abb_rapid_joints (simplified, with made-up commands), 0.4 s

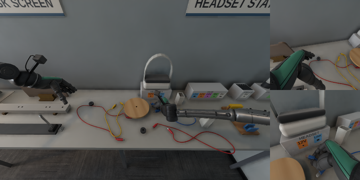R joints 81 45 -110 104 12 -57 153, 568 -129 14, 42 47 -78, 73 -68 -2, 1, tips 16 34 124, 16 57 125, 7 44 74, -10 40 66, -21 39 60. L joints 87 85 -84 108 93 -54 44, 490 320 177, -12 -49 -87, -96 -18 23, 96, tips 15 12 123, 21 -106 124, 4 -106 125, -13 -107 122, -28 -104 102. Torso joints 261. Base. Head 0 35. Camera 134 0 523, 75 0 -66, 0 -100 0
T_ROB_R: MoveAbsJ [81.0,45.4,-109.9,103.9,11.7,-56.9,152.9], v10, fine, tool0;
T_ROB_R: g_MoveTo 1.4;
T_ROB_R: Set_thumb [15.6,34.2,124.2];
T_ROB_R: Set_index [15.9,57.4,125.1];
T_ROB_R: Set_middle [6.6,43.8,73.5];
T_ROB_R: Set_ring [-10.0,39.9,65.8];
T_ROB_R: Set_little [-21.5,39.0,59.5];
T_ROB_L: MoveAbsJ [87.4,84.9,-83.7,108.0,93.4,-54.5,44.2], v10, fine, tool0;
T_ROB_L: g_MoveTo 96.0;
T_ROB_L: Set_thumb [15.1,12.0,123.1];
T_ROB_L: Set_index [21.1,-105.7,124.2];
T_ROB_L: Set_middle [4.0,-106.2,125.3];
T_ROB_L: Set_ring [-12.5,-106.9,121.5];
T_ROB_L: Set_little [-28.1,-104.4,102.2];
Set_torso [261.4];
Set_base [0.0,0.0,0.0];
Set_head [0.1,35.1];

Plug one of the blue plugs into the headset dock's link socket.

T_ROB_R: MoveAbsJ [82.0,46.1,-109.4,105.3,12.9,-57.6,151.8], v30, fine, tool0;
T_ROB_R: g_MoveTo 0.0;
T_ROB_R: Set_thumb [15.6,42.2,121.2];
T_ROB_R: Set_index [16.9,49.4,122.1];
T_ROB_R: Set_middle [6.6,43.9,69.3];
T_ROB_R: Set_ring [-10.0,39.9,61.3];
T_ROB_R: Set_little [-20.1,39.1,55.4];
Set_base [0.1,-0.1,0.0];
